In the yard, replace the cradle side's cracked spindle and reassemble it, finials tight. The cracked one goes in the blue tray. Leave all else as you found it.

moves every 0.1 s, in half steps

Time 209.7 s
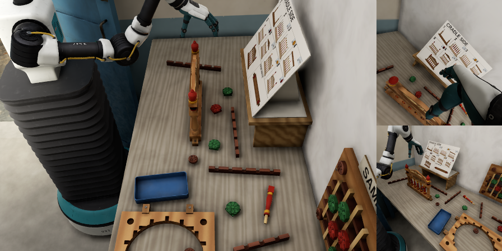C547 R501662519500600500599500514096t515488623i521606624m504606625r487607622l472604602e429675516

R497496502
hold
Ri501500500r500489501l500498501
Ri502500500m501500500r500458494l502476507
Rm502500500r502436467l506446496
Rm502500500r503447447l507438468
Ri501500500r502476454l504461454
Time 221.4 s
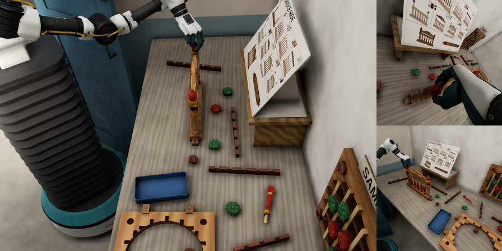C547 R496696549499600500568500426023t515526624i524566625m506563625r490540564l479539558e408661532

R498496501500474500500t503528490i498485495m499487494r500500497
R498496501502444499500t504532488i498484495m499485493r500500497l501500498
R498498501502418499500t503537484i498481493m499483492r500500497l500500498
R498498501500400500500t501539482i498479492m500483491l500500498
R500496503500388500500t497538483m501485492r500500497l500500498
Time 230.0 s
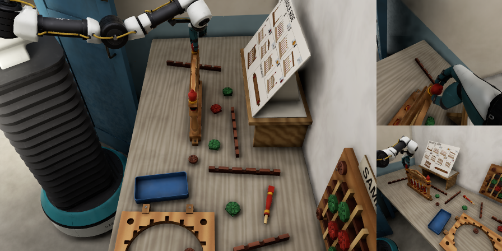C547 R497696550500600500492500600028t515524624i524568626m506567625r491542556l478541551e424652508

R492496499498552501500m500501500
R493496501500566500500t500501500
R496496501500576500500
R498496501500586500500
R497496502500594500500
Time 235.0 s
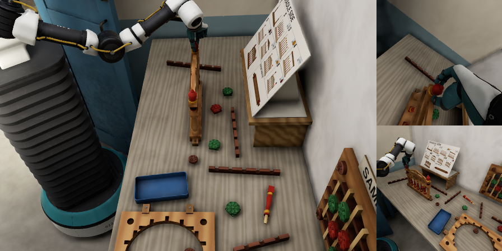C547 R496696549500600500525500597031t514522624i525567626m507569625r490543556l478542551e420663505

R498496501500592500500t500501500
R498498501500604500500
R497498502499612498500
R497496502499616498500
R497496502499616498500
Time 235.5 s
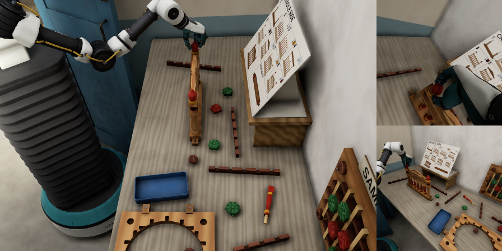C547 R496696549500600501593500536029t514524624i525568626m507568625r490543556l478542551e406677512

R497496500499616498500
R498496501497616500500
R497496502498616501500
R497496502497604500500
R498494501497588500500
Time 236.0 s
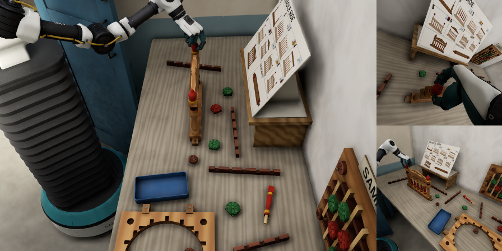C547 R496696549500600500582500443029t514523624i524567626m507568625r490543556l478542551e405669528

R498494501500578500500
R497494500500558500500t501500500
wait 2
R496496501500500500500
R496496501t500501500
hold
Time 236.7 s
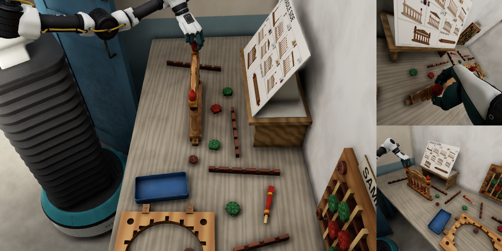C547 R497696550500600500559500419029t515523624i524567626m507568625r490543556l478542551e410656533

Rt500505500i499494500m500496500r500498510l501497509
R496498501500498500500
R497496500500492500500t500500501i499497500m500496500
R496498501500478500500t500504499i499498499m500499499
R496498501500460500500t501509498i499496498m499498499r500500498l500501498
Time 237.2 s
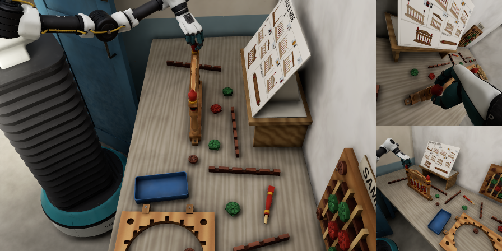C547 R497696549500600500565500424027t515523625i524565626m507565625r490540566l479539559e409659532

R496498501500436500500t501514497i499494498m499497499r500500497l501500497
R496496501500416500500t500511497m500496498
R497496500500400500500t500512497i499492498m500495498r500500497l501501497
R497496500500390500500t500511497r500500497l500500497
R494496499500384497500m500495499
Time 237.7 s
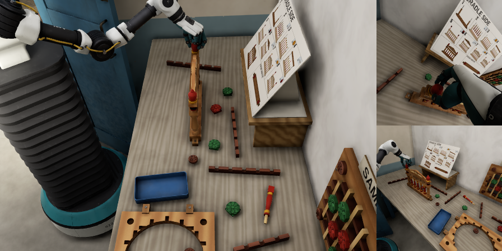C547 R496696550499600500599501489025t516526624i524566626m506566625r490540561l479540555e403675522

R494496499502386499500t499511498r500500497l500500498
R496496501500386500500
R496496501500382500500
R494496499501386502500r500501498l500501498
R496498498501388502500
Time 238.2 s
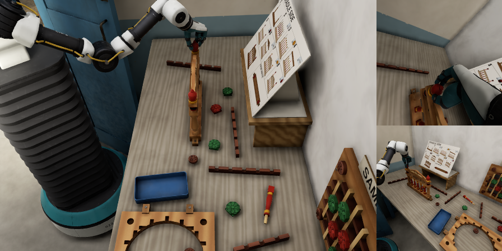C547 R496696550501600499560500580024t515526624i524566626m506566625r490541558l479540553e412674507

R496496498501404502500
R494496499501428502500r499501499l500501499
R494496499500444503500
R496498498500450503500
R496498498500454500500t500507498i500494499m500496499r500501499l500501500
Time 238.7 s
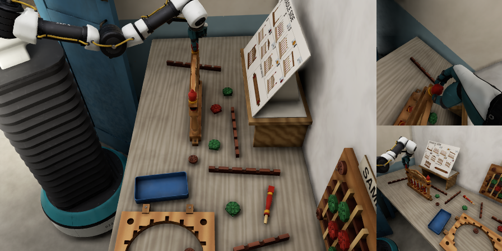C547 R496696550500600500500500600024t515526625i524565626m506566625r490542557l478541551e423656508

R494496499500470500500
R494496499500486500500t500508498
Rt500508498
hold
Rt500509498
Rt500505499i499497499m500498499
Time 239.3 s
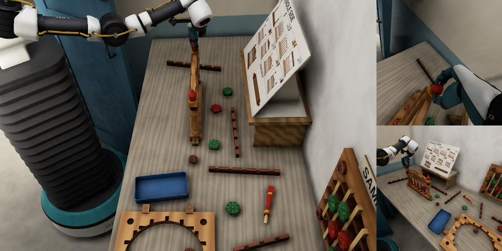C547 R496696550500600500486500599025t514526624i525565626m506566625r490543556l478542551e425649509

R496498498500504500500t500501500i500499500m500499500
R497498500500510500500t500498500i500502500m500502500
R497500500500522500500t500496500i500504500m500504500
R499500498499536498500t500496500m500504500
R497498500499554498500
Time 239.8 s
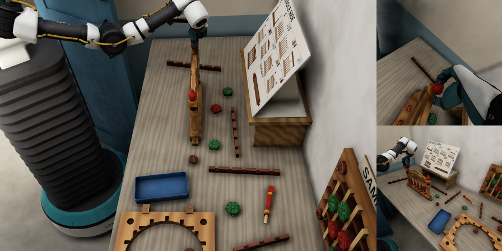C547 R497697549500600500506500600033t514522624i525570626m506570625r490543556l478542551e423657507

R496494501500566500500t501500500i500501500
R496496501500578500500t500501500
R496496501500590500500
R496498501500598500500
R496496501500600500500i500502500r500500501l500500501
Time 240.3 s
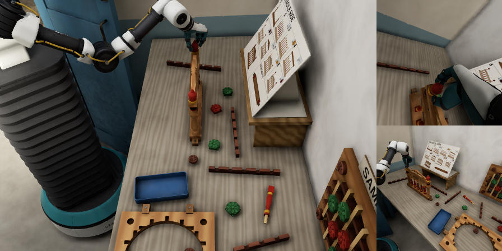C547 R496696549499600500573500568033t514522624i525570626m506571626r490543556l478542551e411675507

R497496502499600498500i500503500r500499501l500499501
R497496502499602498500i500502500r500499502
R497498502497600500500r500498503l501498504
R496498501498600501500t501500500i499499499r500499506l500499503
R497496502498600501500l500499503
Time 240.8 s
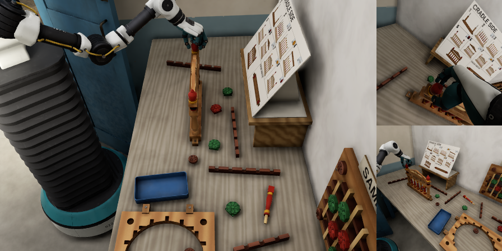C547 R496696549499600501599501485034t515522624i524572626m506571626r490541561l478540555e403676521

R497496502497600500500r500500504l500500502
R497494502497594500500i500499500
R497496502497588500500r500500502l501500502
R496494501499576498500r500500502
R494494499499546498500l500500502
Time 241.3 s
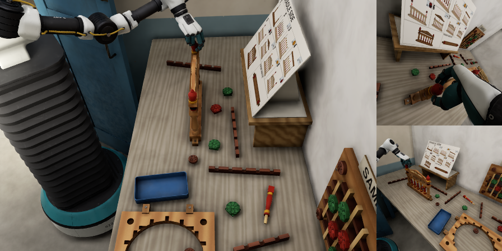C547 R496696549500600500562500421033t515522624i524571625m506571626r490541565l479540557e408660532

R496494498500518500500
hold
R497496500
Rl501499501
Rt500505500i500495500m500495500
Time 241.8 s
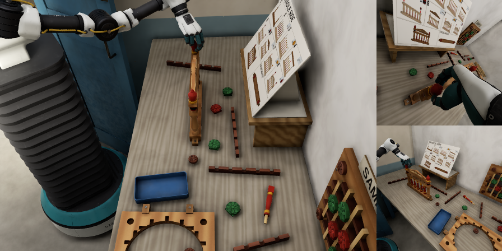C547 R496696549500600500559500419033t515522624i524571625m506571626r490541566l478539559e409657533

hold
Rt500505500i500495500m500494500
Rt500499500m500494500
R497496500i499500500m500494500
Rt501518495i499491497m500492496r500500499l500500499
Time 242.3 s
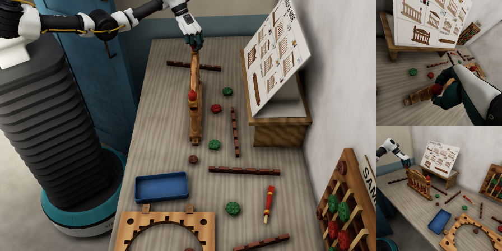C547 R496696549500600500559500419027t515523625i524566626m506564626r490541566l479539559e410657533

Rt503536487i498484495m499487493r500500497l500500497
Rt504537486i498484495m499487493l501500497
R496496501500494500500t504535487m499486493r500500497
R497496500500484500500t504533487i497484494r500500497l501501498
R497496500500462500500t504534487i497482494m500485493l500500498
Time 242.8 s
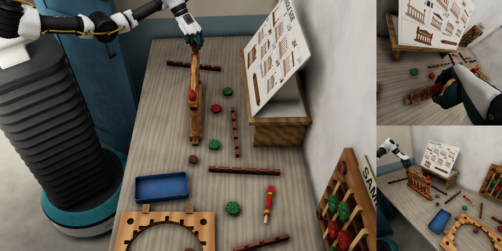C547 R496696549500600500565500424023t515527624i524566625m506564625r490540562l479540555e409659532

R497496500500436500500t504535486m500484493r500500497l500500498
R497496500500418500500t504536485r500500497l500500498
R497498500500406500500t504537484i498481493m499483492l500501498
R497498500500400500500t504540482i497479493m499482491r500501497l500501498
R497498500500398500500t505543478i497477491m499479489
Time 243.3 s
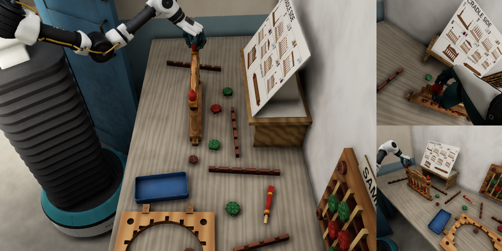C547 R496696549500600500600500492023t516527624i523566625m506564625r490541558l479540552e403675523

R497498500500396500500t505544478i496476491l500501499
R498498501500396500500i497476490r499501499l500501499
R497498502500398500500
R496498501501398502500r499501499l500501499
R496498501501398502500
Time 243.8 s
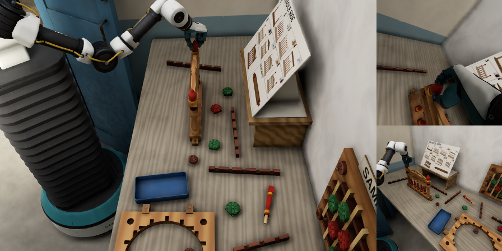C547 R497696549500600500567500574022t516527624i524566625m507564625r490542556l478542551e410676508

R496498501501398502500
R494498502501404502500
R493498501501426502500
R493498501500446503500
R493498501498454501500
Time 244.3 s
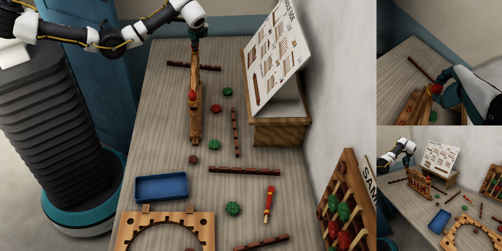C547 R497696550500600500505500600022t515527624i524565625m507564625r490542556l478542551e421660506

R494498499498456501500
R493498501501466502500
hold
R493498498500496500500
hold
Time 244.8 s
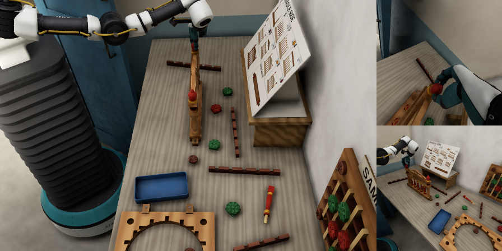C547 R497696550500600501486499599022t515527624i524565625m507564625r490542556l478542551e426648510

hold
R492498499498502501500t504533487i497483495m498484493r500501500
R492498499498506501500t501510498i499495499m499495499r500501500
R492498499498518501500t500499500i500501500m500501500r500499500
R492498499500532500500t501497500i500503500m501503500r500499500
R493498498500550500500t501495499i500506499m501505499
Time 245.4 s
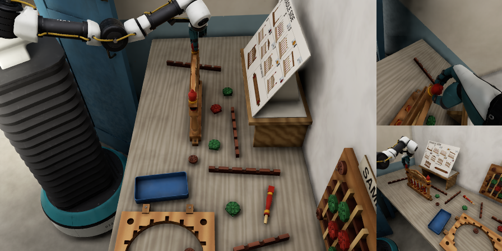C547 R496696550500600500497500600027t514525624i524567625m507567626r490542556l478542551e423655508

R494498499500566500500t502496500i500506500m500505500r500499502l500499501
R496496501500578500500t501498500i500503500m500503499r500499506l501498505
R497496502500588500500t500501501i500499501m499501500r500499505l500498504
R497496502500596500500t500502500m499499500l501498506
R497498502499600498500r500500502
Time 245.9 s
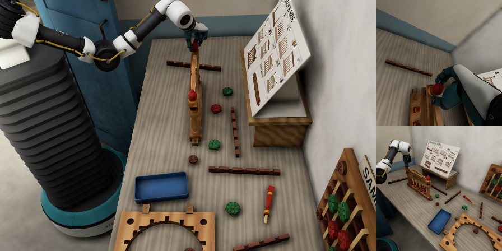C547 R496696549499600500563500578033t515522625i524571626m506571625r490540561l478540555e412674506

R498496501499600498500i499499500m500499500r500500502l501499504
R498496501499600498500r500500502
R498496501499602498500r500500502
R497498502497600500500r500500502
R498496501497600500500r500500502
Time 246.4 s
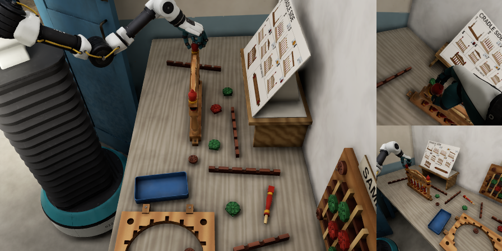C547 R496696549500600501600500500032t515523624i523570626m506570625r490540564l479539559e403676520

R498494501497600500500
R498494501499596498500r500500501
R497494500499586498500
R496496501498578501500
R497494500498556501500
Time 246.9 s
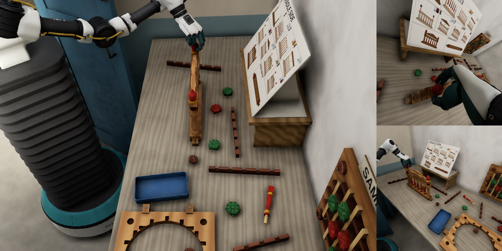C547 R496696550500600500569500427032t515523624i523570626m506570625r490540566l479539559e408661532

R497494500500528500500
R494496499500508500500
R494496499
hold
Rt500505500i500494500m500495500
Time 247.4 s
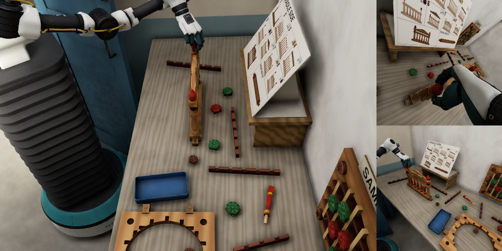C547 R496696549500600500559500419032t515523624i523570626m506570625r490540566l479539559e410656533

R498496501500496500500
R498496501500492500500t500501500i500494500m500495500
R497498500500478500500t500501500i500497499m500499500
R496498501500460500500t500506499i500496499m500498499
R496498501502436499500t500511497i499495498m500497498r500500497l500501498
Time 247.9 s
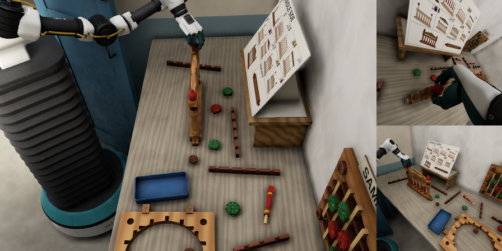C547 R496696550499600500575501434026t516525625i524566626m506566625r490540566l479539559e408662531

R496496501502416499500t500514497i499493498m500495498l501500497
R494496499500402500500r500500497
R496496501499390498500t500511497r500500497l501501497
R497496500500386500500i499492498r500500497l501501497
R494496499500384500500
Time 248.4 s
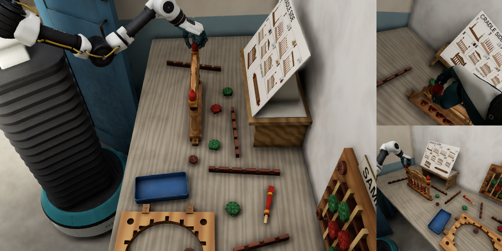C547 R496696550500600500598500520025t516526624i524566626m506566625r490540561l479540555e403677519

R496496501500384500500r500501497l500500498
R496496501500384500500
R494496499501384502500r500501497l500500498
R494496499501388502500
R494496499502404503500
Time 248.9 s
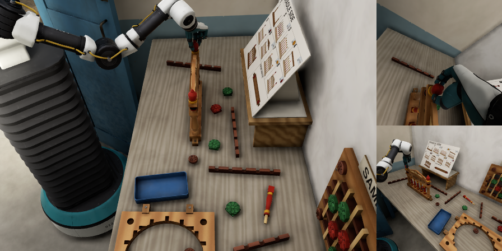C547 R496696550501600499535500594025t516526624i524566626m506566625r490541557l479540552e415671505

R494496499502428503500r500501499l500501499
R494496499501444502500
R494496499498450501500
R496496498498454501500t500511498r499501499l500501499
R494496499500470500500
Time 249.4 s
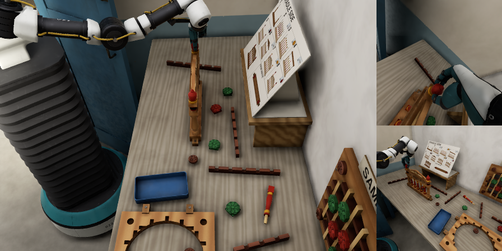C547 R496696550500600500489500599025t515526624i524565626m506566625r490542556l478541551e424652509

hold
hold
hold
R496496498498518501500t500506499i499496499m500497499
R496496498498540501500t500501500i500499500m500499500
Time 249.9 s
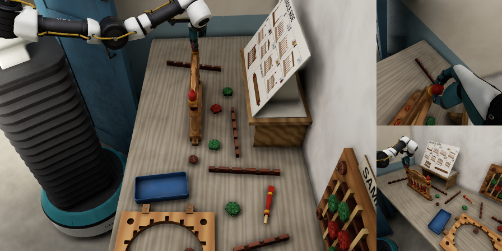C547 R496696550500600500494500600025t514525624i524565626m506566625r490543556l478542551e425652509

R496496498500562500500t500498500i500502500m500502500
R496496498502574499500t501497500i500503500m500503500
R497498500500586500500
R498498501499600498500t501499500
R497498502499610498500
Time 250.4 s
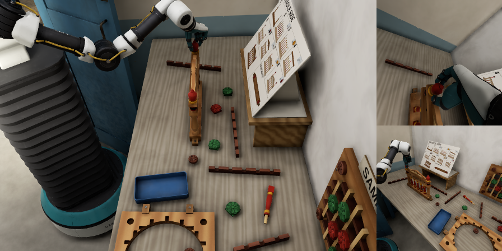C547 R496696549500600500564500577032t515523624i524569626m506570625r490543556l478542551e413672506

R497496502499616498500
R497496502500616500500
R497496502499616498500
R497496502497614500500
R498496501497616500500
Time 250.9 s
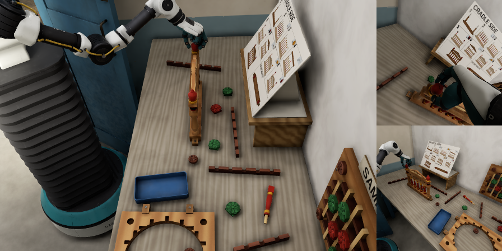C547 R496696549499600501599501485031t515523624i524569626m506570625r490543556l478542551e403676521

R498496501497610500500
R497496502497596500500i500502500r500499502l500499501
R497494502499582498500t500501500r500499504l500499503
R498494501499570498500i500501500
R497494500500544500500r500499507l501499505
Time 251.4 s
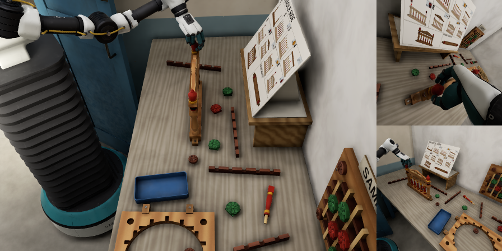C547 R497696550500600500561500421032t515523624i524570626m506570625r490541559l478541553e409659532

Rr500499505
Rr500499504l501499504
hold
Rt500501500i500497500m500499500r500500502l500499503
Rt500505500i500493500m500495500l500500502
R497496500499496498500
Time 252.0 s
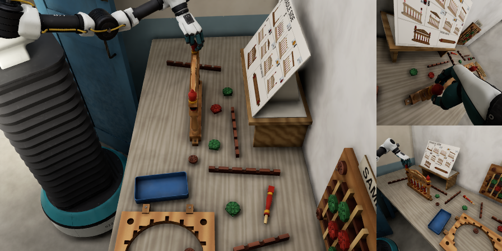C547 R496696550500600501559501419029t515524624i524568626m506568625r490540565l478539559e410657533

R497496500499486498500t499500500i500493500m500495500
R496496501500470500500t500504499i499497499m500499499
R496496501500448500500t500509498i499496498m500498499r500500499l501500499
R496498501500424500500t501514497i499494498m500497498r500500497l501500497
R496498501500406500500i499493498m500495498
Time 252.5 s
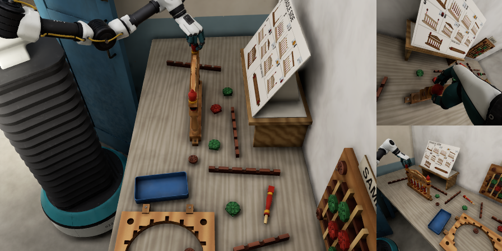C547 R496696550500600500584500446025t516525624i524565626m506566625r490541565l479539559e405668529

R496496501500396500500i499492498r500500497
R497498500500388500500r500500497l501500498
R497498500500384500500l501501498
R496496501500382500500r500500497l500500498
R496498501500382500500t499512497r500500497l500500498
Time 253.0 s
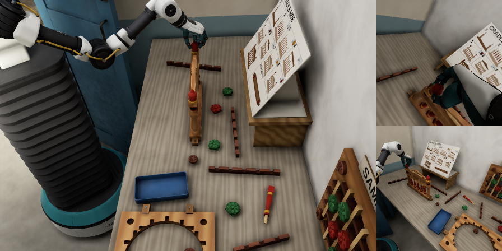C547 R496696550500600499592500540024t516526624i524566626m506566625r490540561l479540555e406677514

R494498499501386502500
R494498499501388502500r500501497l500501498
R494498499501394502500
R494496499501416502500
R494496499501438502500r500501499l500501499
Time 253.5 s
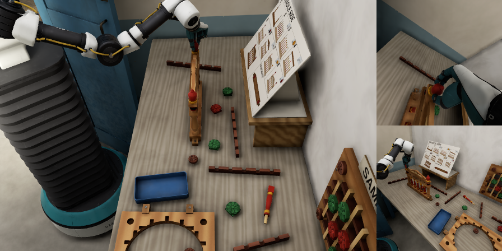C547 R496696550501600500523500597024t515526624i524565626m506566625r490541557l478540552e419665505

R494498499501448502500
R496498498501450502500
R494496499498460501500r500501499l500501499
R494496499498478501500
hold
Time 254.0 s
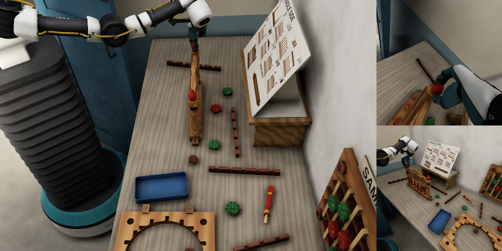C547 R496696550500600500486500599024t514526624i524565626m506566625r490542556l478542551e425649510

Rt502511497
hold
R494498499500502500500t502509498i499494498m500496499
R494498499500518500500t500504500i499498500m500498500
R494496499499536498500t500499500i500501500m500501500
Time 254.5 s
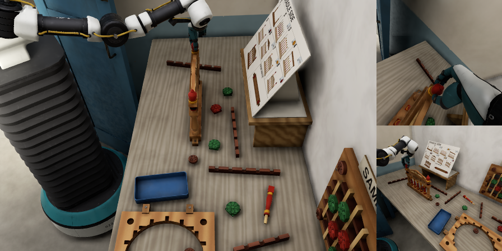C547 R496696550499600500490500600025t514526624i524565626m506566625r490542556l478542551e425651509

R494496499499558498500t500497500i500503500m500503500
R497498500500574500500i500503500
R498498501502586499500
R498496501502598499500i500501500
R497496502500608500500
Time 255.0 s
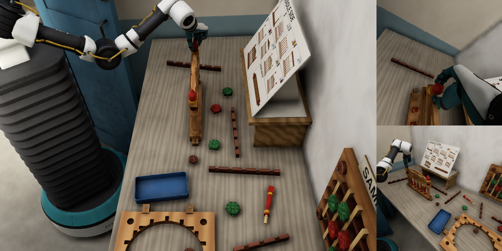C547 R496696549500600500554500584031t514523624i524569626m507570625r490542556l478542551e413672506

R497496502499614498500
R497496502499616498500
R497496502499618498500
R498494501497614500500i500501500r500500501
R498494501497616500500
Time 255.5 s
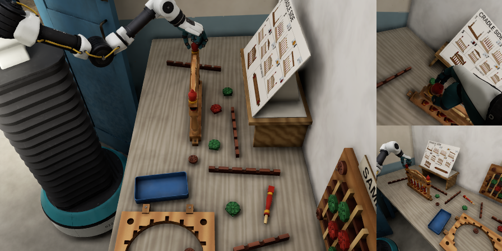C547 R496696549499600501600501497032t514523624i525570626m507570625r490542556l478542551e403676521

R498494501497612500500t500501500i500502500l500500501
R497496502497598500500i499501500r500500503l500498503
R498494501499584498500t501501500i499500500r500499504l501497504
R498494501499570498500l501498505
R497494500499546498500
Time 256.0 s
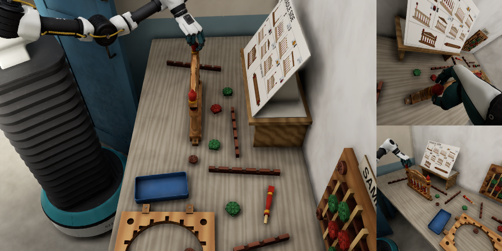C547 R497696550500600500565500424032t515523624i524571626m507570625r490542560l478539555e409660532

Rr500500502l500500503
hold
Rr500500502
Rr500500502
Ri500493499m500495500r500499504l501500502
R496496501500496500500
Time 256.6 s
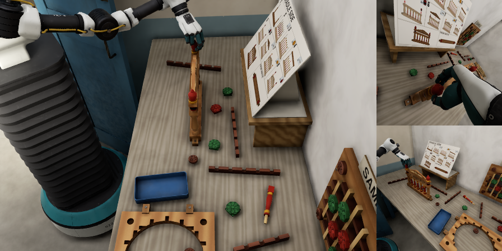C547 R496696550500600500559500419031t515523624i524569626m507569625r490541564l478539558e410657533

R496496501500486500500m500495500
R496496501500472500500t500501500i500499500m500499500
R496496501500452500500t500506499i499498499m500498499r500500499l500500499
R496496501500426500500t500511498i499496499m500497498r500500497l500500497
R496498501500408500500t500512498i499494499m500495498
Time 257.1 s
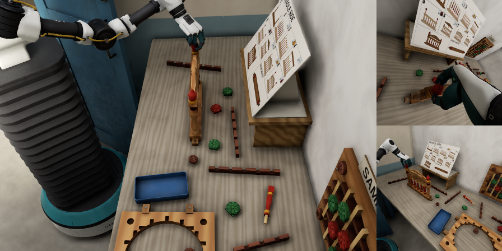C547 R496696550500600500578500438026t516525624i524566625m506566625r490541566l479539559e405667529

R496496501500398500500t500510498i499494499r500500497
R496496501500388500500i499492498m500494498r499500497l501501498
R497498500500384500500l501501498
R496498501500384500500r500500497l501501498
R496498501500384500500r500500497l500500498
